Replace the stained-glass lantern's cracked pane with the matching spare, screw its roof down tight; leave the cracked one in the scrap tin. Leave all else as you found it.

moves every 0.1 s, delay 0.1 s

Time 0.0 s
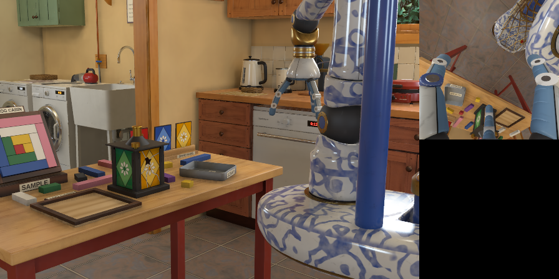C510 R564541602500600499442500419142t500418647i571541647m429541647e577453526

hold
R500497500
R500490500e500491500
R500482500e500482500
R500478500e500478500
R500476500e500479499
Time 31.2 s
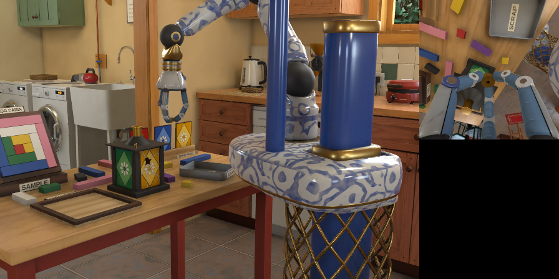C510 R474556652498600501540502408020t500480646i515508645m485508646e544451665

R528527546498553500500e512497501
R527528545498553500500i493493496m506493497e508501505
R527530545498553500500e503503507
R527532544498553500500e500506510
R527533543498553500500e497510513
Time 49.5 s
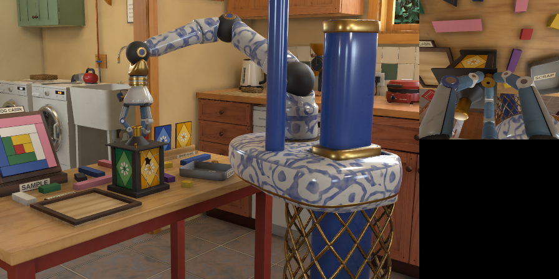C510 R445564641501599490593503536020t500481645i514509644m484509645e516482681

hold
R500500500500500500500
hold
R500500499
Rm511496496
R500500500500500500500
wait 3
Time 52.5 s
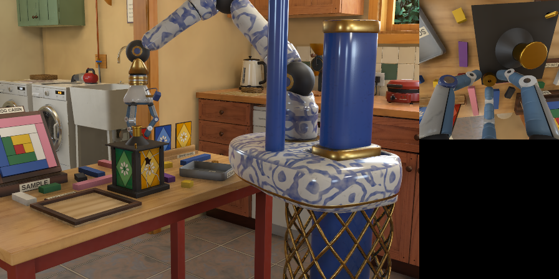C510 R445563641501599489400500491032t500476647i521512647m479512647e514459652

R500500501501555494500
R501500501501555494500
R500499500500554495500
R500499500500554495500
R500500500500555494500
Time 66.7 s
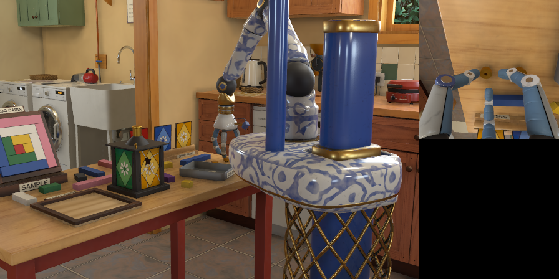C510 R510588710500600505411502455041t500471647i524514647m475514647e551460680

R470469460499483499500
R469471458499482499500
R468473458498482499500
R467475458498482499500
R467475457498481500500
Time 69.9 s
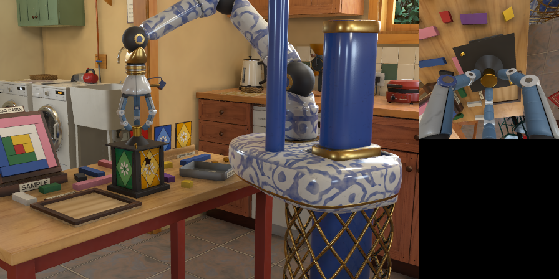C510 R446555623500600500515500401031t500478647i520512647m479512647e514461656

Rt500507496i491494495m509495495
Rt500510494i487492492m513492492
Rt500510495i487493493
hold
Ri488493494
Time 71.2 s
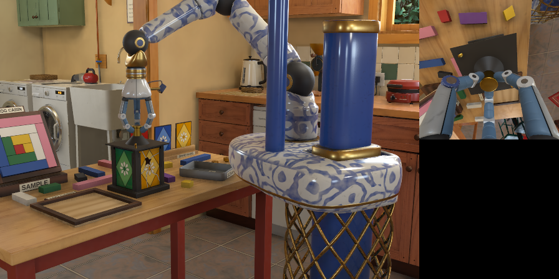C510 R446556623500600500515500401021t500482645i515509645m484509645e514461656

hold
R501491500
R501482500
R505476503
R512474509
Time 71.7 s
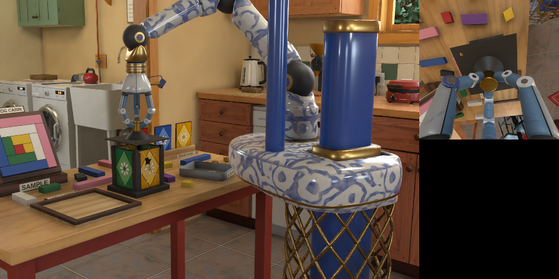C510 R447550624500600500515500401021t500482645i515509645m484509645e517459655

R526478521
R539486531e543480508
R545496535
R546503536
R546508536500501499500
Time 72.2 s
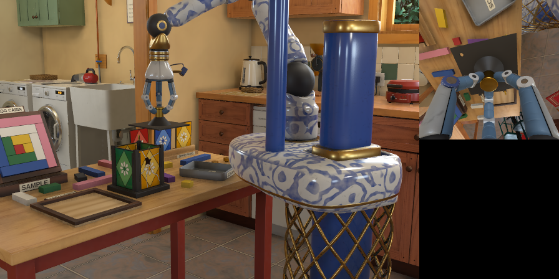C510 R467545640499600500515500401021t500482645i515509645m484509645e539448658

R547511536
R545513535
R544514535
R544516535e529498501
R544517534e527500504
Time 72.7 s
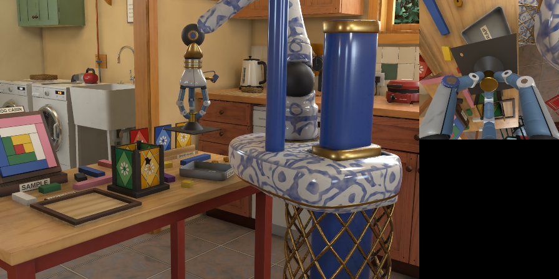C510 R491553660500600499514499401021t500482645i515509645m484509645e558444657

R543518533501501500500t500509496i489492493e525502504
R542520533e523503506
R542522533e520506509
R541523533
R541525532
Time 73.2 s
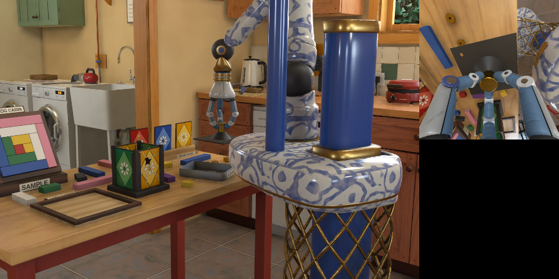C510 R517567681499600499513499401021t500481645i516509645m484509645e572447662

R539527531501501499500
R538531530
R534534527
R526535520
R516533513
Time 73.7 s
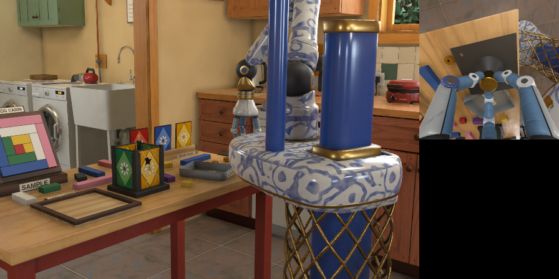C510 R533584694500600499512499401021t500481645i516509645m484509645e579456675

R507524506
R502515502
R500506500
R499501500500500500500
hold
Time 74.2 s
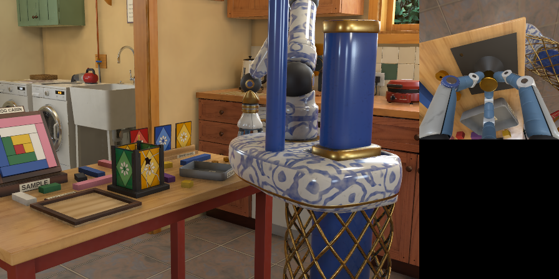C510 R535592696500600500512500401021t500481645i516509645m484509645e577461680

hold
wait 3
R500499501
hold
hold
hold
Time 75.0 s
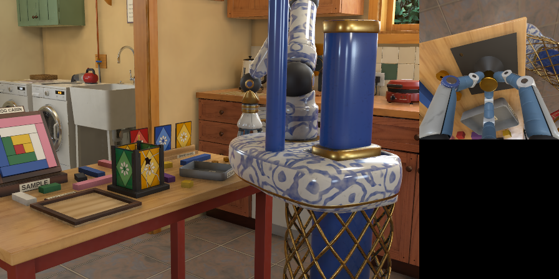C510 R535592696500600500512500401021t500481645i516509645m484509645e577461680

R500500499t500505498i494496497m506496497
Rt500499500i499500500m501500500
Ri501500500m499500500
Rt500499500i501501500m499501500
Rt500499500i502501500m498501500
Rt500498500i502501500m498501500
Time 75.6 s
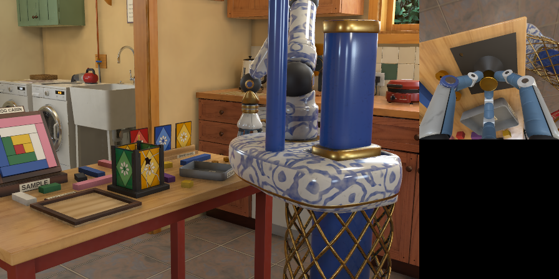C510 R535592696500600500512500401026t500479646i518510645m481510645e577461680

Rt500497500i503501500m497502500
Rt500496500i503502500
Ri504503501m497502501
Rt500497501
R500496500t500496501i504502501m496502501
R500489500
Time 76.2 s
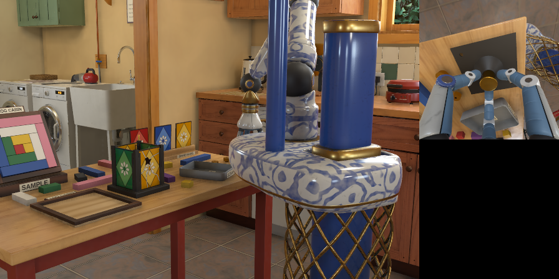C510 R535591696500600500512500401036t500474646i522513646m478513646e577460680

R497483497500499500500i502501500m498502500
R492479492500497500500i501501500m499501500
R483477483500494500500
R472476472500492500500
R463477464500490500500
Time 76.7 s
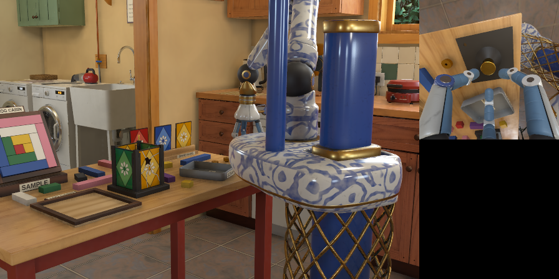C510 R530581690500600501519501402042t500471647i525514646m475514646e575453671

R460479461499489500500e482490489
R461481461499489500500e483494492
R460482460499489500500
R459483459499489501500
R458484459499489501500
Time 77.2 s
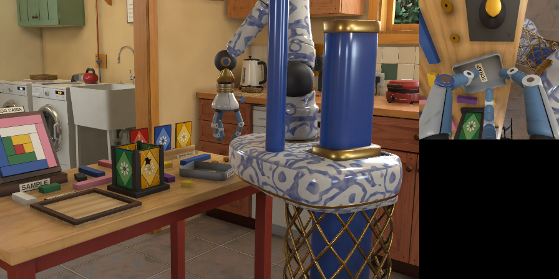C510 R508570668501600501539501408042t500471647i525514646m475514646e563448665

R459485460499489500500
R458485460499489500500
R458486459499489501500
R459487459499489501500
R458488458499489501500
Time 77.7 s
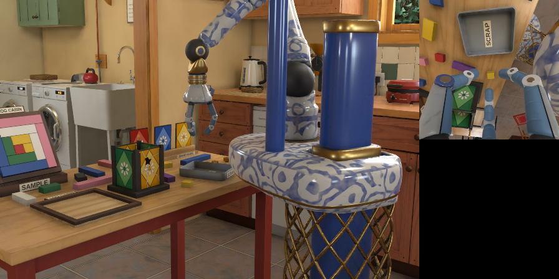C510 R486561645500600501557500418042t500471647i525514646m475514646e546450664

R458489459499489500500
R458490459499489500500
R458493458500489501500
R463498462500490501500
R470504470500492501500
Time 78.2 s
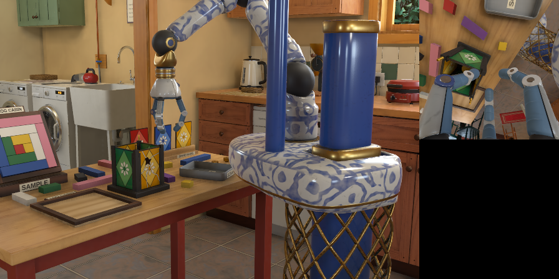C510 R463556622501600501573500432042t500471647i525514646m475514646e522458660

R480506481500494501500
R492503492
hold
hold
hold
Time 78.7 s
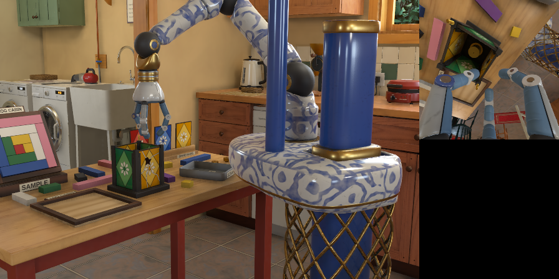C510 R457558614500600501578500437042t500471647i525514646m475514646e516461658

hold
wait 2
R500512500499501500500t500506500i496497500m504498500
R500524500499502500500t500511500i491495500m509495500
R500525499t500512500i490494500m510494500
R500521499t500503499i497498499m503498499
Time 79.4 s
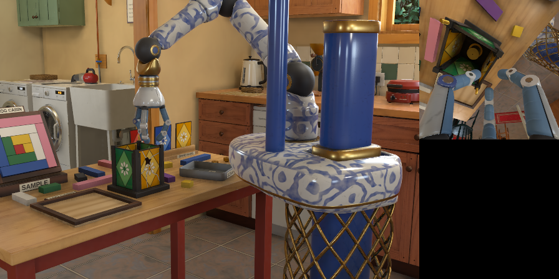C510 R456566614500600500576499435025t500481647i518510647m482510647e512464659

R500517500t500507497i491495496m508495496
R500515500t500505500i496498500m503498500
R500509500t500503501i498499501m502499501
Rt500502501i499500502m501500502
Rt500504501i497498501m503499501
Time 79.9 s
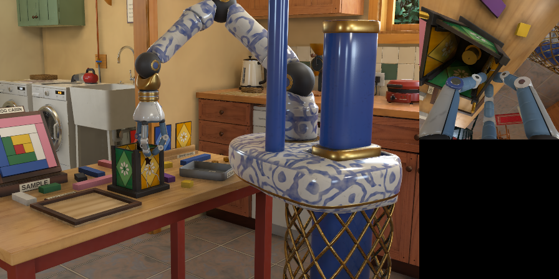C510 R456572614500600500576500435014t500486646i513507646m486508646e509467658

Ri496498500m504498500
Rt500499500i495497500m504497500
Rt500499499i500499500m504497500
Rm505497500
Rm505497499
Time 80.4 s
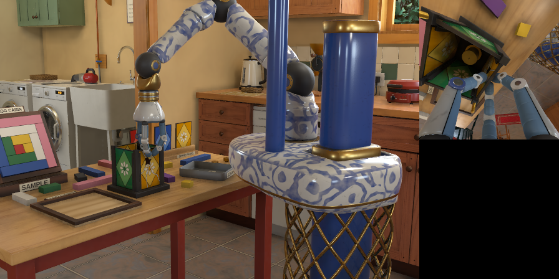C510 R456572614500600500576500435008t500486647i510506647m491506647e510467658

Rt500502499i498499499m502499499
Rt500507497i491495496m506495496
Rt500512494i485492492m511492492
Rt500514492i485491490m514490489
R500496500i488492492
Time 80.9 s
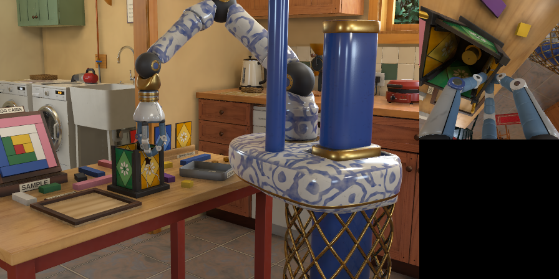C510 R456572614500600500576500435002t500488646i506504645m494504646e510467658

R500480500t500513494i486491491m513491491
R500463500t500513494
R500456501e518484500
R500455500e517486499
R500456500e516486497
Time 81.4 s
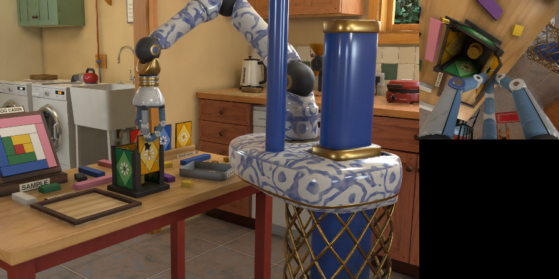C510 R456556614500600500576500435001t500488646i506504645m494504646e518459658

R501456501e516487496
R505454506500499498500e518488499
R513455513499496496500
R527473525498495495500
R539494535497494494500
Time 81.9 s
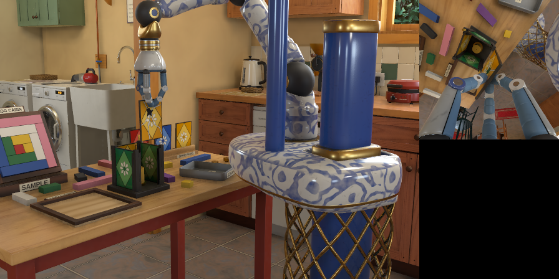C510 R461532618503600499579497439001t500488646i506504645m494504646e530452659

R544510540497493494500
R543521539497494494500t500513493m515491490
R543527538497494494500
R542529537497493494500
R540531535497493494500
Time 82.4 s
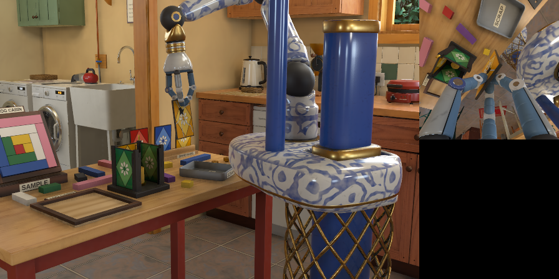C510 R484541640513599494585485449001t500488646i506504645m494504646e549454672

R539533535497494494500
R538535534497494494500
R537535532497494495500
R530532526497494496500
R522527518498495496500
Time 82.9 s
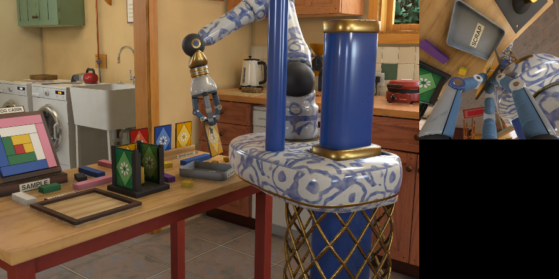C510 R505560658524596489588474460001t500488646i506504646m494504646e560463685

R511516510e502511509
hold
hold
hold
hold
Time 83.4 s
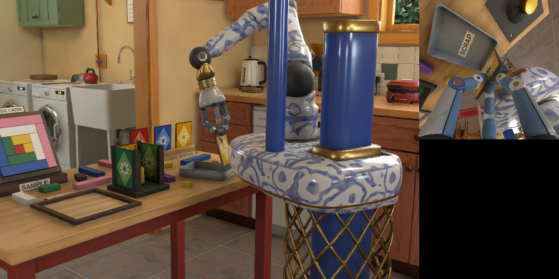C510 R509566662527596489588471463001t500488646i506504646m494504646e561466687

hold
hold
R500506503
R499513507500501500500
R499516505
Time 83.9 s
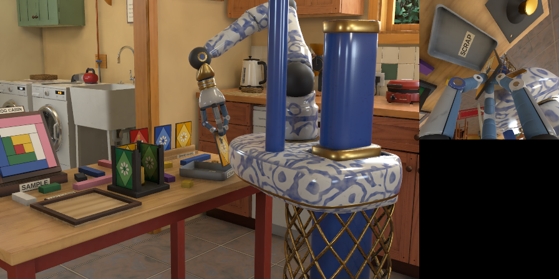C510 R509568663527596489588471463001t500488646i506504646m494504646e560468688

R500516501
R500514500
R499511500t500510495i490493493m511493493
R496508502t500503499i496498498m504498498
R493506503t500499500i501500500m499500500
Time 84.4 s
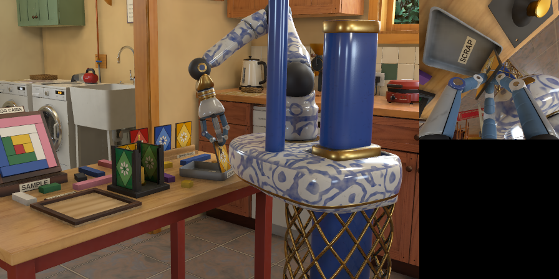C510 R508576664527596489588471463002t500488646i506504646m494504646e556472691

R491506504t500499500i501500500m499501500
R492506504t500501499i499500499m501500499
R493507503t500501499i500500499m500500499
R493509503t500499499i502501500m498501500
R494510503t500492499i509504500m491505500
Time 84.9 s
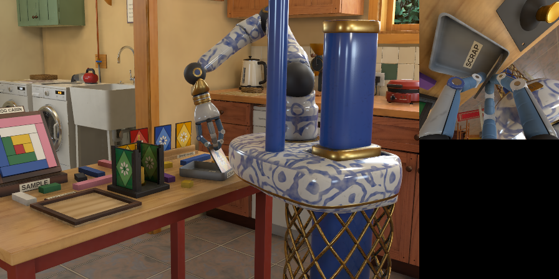C510 R504580666527596489588471463006t500485647i507505646m493505646e551476693

R494511502t500496499i504502500m495502500
R494511502t500492500i508504501m492504501
R494512503
R495512503t500489500i509505501m491505501
R496513502t500494499i505502500m495502500
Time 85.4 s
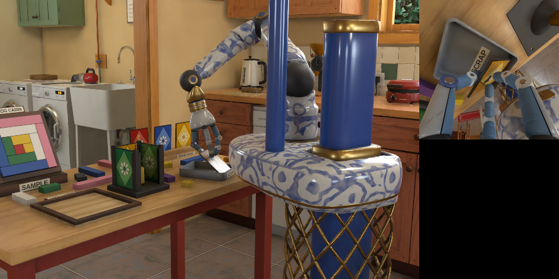C510 R500587668527596489588471463026t500475647i516510646m483510647e546481695

R497513501t500490499i508504500m493504500
R497512501t500494499i505503500
R494509502t500493500i506503500m494503500
R491506504t500497500
R489503505
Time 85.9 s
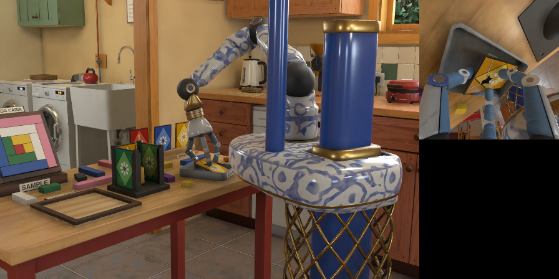C510 R497593669527596489588470463049t500462646i525515646m475515647e542485697

R488501505t500502500i501501500
R492500504t500505501
Rt500507501
R500500500
hold
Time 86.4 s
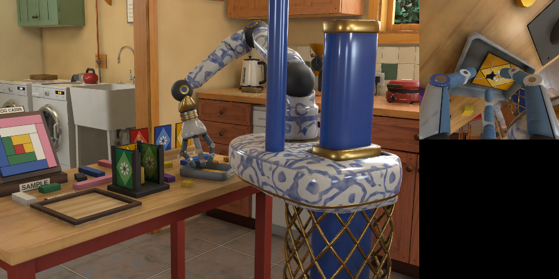C510 R493593671527596489588471463047t500467647i527516646m473515647e540487697

hold
hold
R500487500t500505500i496498500m505497500
R500475503
R497470515501503502500t500505500i496498500m505497500e516485497
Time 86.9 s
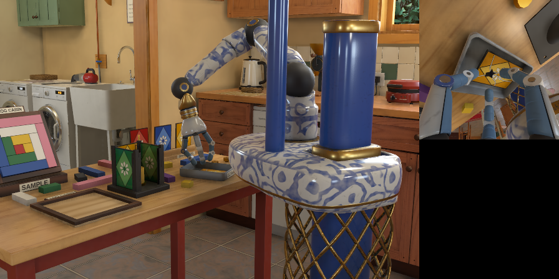C510 R493588671527596489588471463040t500473647i524514647m476514647e542483695

R494470530503506503500t500504500i496498500m504498500e519487498
R492473542504507504500t500502499i498498499m503498499
R490477548504507504500t500507498i492495497m508495497
R489479551504507505500t500501500i499499500m502499500
R489482552504508505500t500504499i495497499m506497498
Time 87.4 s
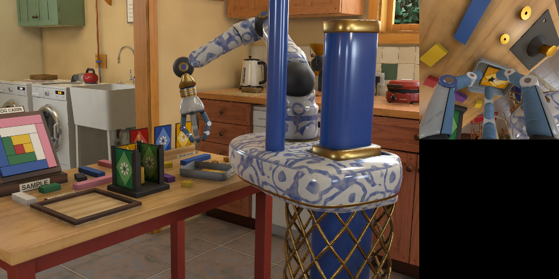C510 R488574694518598492584481450025t500479646i518510645m483509645e551478695

R489483552504508505500t500498501i502501502m497502501
R488483552504508505500e501507504
R489484552505508505500e498510505
R489485552505507505500
R489485552504507505500
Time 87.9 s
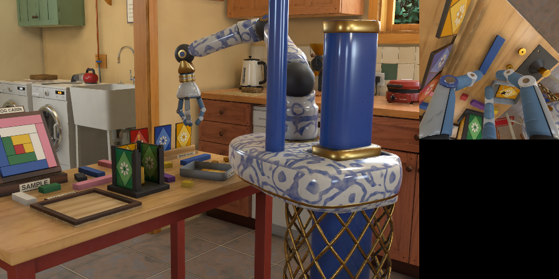C510 R481564722508600496577492437029t500477646i520511647m481511646e550483697

R488486552504508505500
R490490543503506504500
R493492532503504503500
R496496517502503502500
R499499505501501501500
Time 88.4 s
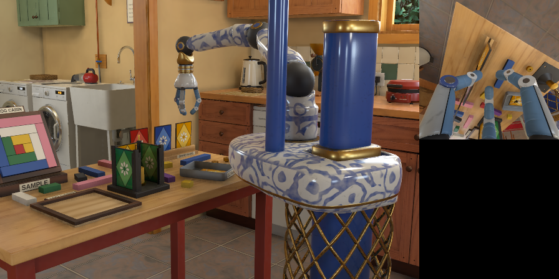C510 R476559743500600499570499429029t500477646i520511647m480511646e544489699

hold
hold
hold
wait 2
R497512502500497500500t500505500i495497500m504498500
R494523504500494500500
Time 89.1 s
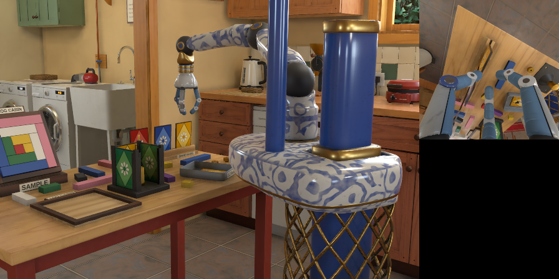C510 R476560743500600500571500429029t500477646i520511647m480511646e543490699

R495524504500495500500t500505500i495497499
R498521502500497500500t500505500i495497499m504498500
R499518500t500505500i495498500m504498500
R499516500t500505500i496498500m504498500
R500509500t500505500i496498500m504498500
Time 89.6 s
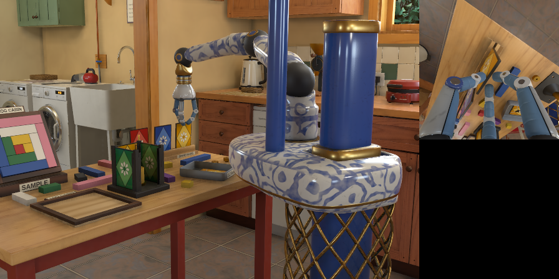C510 R474573744500600499575499434012t500487647i512507647m487508646e541496701

Rt500505500i496497500m504498500
Rt500499500i501500500m504497500
Rm504497500
Ri501500499m505496499
Rm505496500
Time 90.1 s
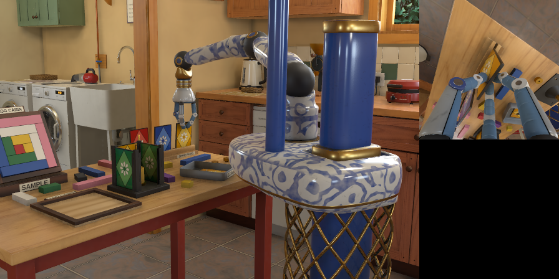C510 R474573744500600500575500434008t500486647i511507647m492506647e541496701

Rt500503499i497498499m503498499
Rt500509496i491495496m507495495
Rt500513493i486492492m512492490
Rt500514493i487491491m514490489
Ri487492491m514490489
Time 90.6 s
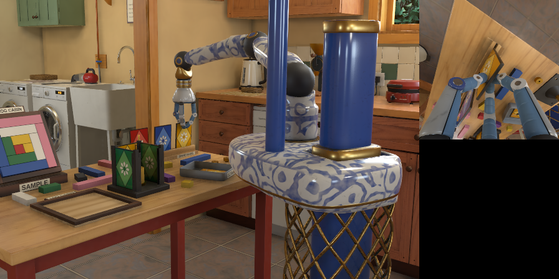C510 R474573744500600500575500434002t500489646i507505645m495505646e541496701

Rm514490490
R500497500
R500488500e503497499
R502477498e505491498
R508473489
R513472478
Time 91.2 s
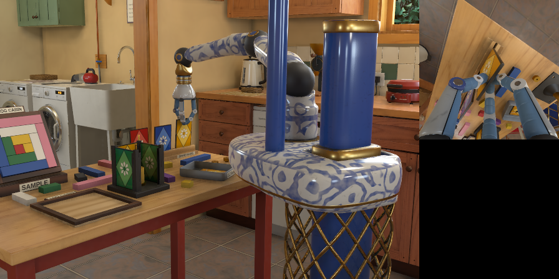C510 R475567743500600500575500434002t500489646i506505645m495505646e544491700

R511472463
R505472449
R499475443e516469484
R495477442
R493478442
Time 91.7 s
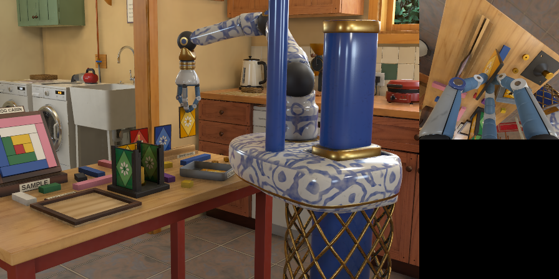C510 R478553719500600501575501434002t500489646i506505645m495505646e554473692

R491478440
R490480440
R488481441
R487482441
R486483440
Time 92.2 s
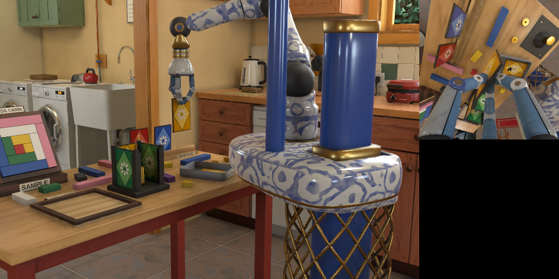C510 R473542687500600501575501434002t500489646i506505645m495505646e552460680

R486483440499499500500
R486484440
R485486440e482492484
R485487440
R484488440
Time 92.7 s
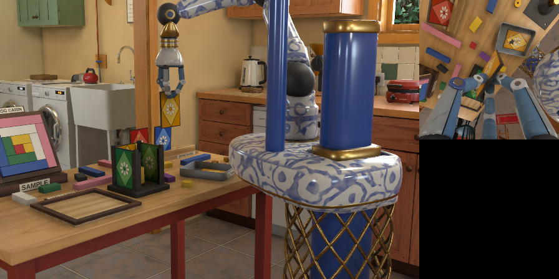C510 R466533654500600501576501435002t500489646i506505645m495505646e543453669

R483490439
R483494440
R484500443
R487509452
R491517465
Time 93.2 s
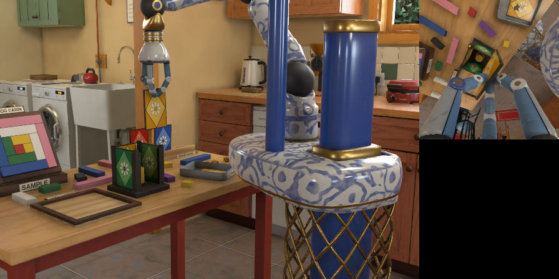C510 R458531621501600501576500435002t500489646i506505645m495505646e527453657

R495512483
R498503495
R500500500499500501500
hold
hold
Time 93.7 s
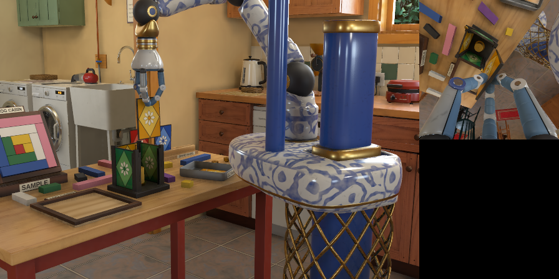C510 R456535614500600500576500435001t500489646i506505645m495505646e524454656

hold
hold
hold
R500502500
R500504501500499500500
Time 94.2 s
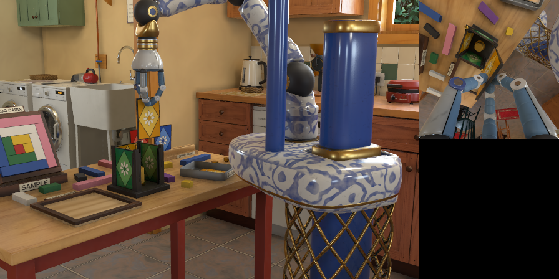C510 R456536614500600500576500435001t500489646i506505645m495505646e523455656

R501505501501499501500
R501505500
R500504500
R500504500
R500504500501499501500
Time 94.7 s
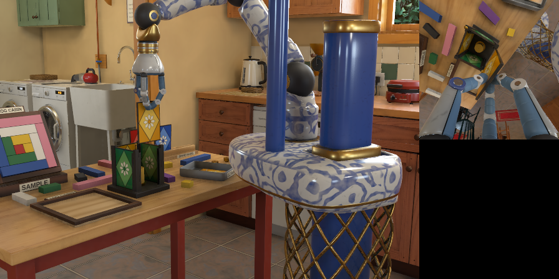C510 R456539614499600501576501436001t500489646i506505645m495505646e523455656

R501504500
R501505500
R500505501
R500504500
R500504500
